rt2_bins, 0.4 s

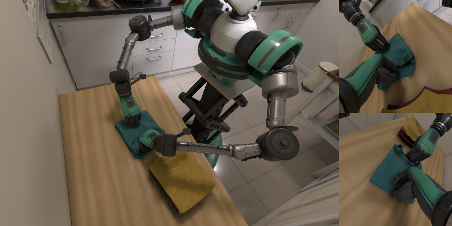R 477 -65 805, -1 -16 -99, -2 99 -16, 15, tips 15 32 124, 21 61 125, 4 62 125, -13 62 121, -28 64 109. L 475 110 795, 1 -4 -100, -4 100 -4, 0, tips 14 -49 122, 21 -52 126, 4 -50 124, -13 -47 122, -28 -48 109. Base. Camera 687 429 1485, -43 -49 -76, -83 55 11

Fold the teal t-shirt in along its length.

0 128 126 127 128 128 128 215 128 128 128 128 128 129 128 128 128 128 128 128 128 128 128 128 128 128 128 128 128 255 128 128 128 128 128 128 128 128 128 128 128 128 128 128 128 128 128 128
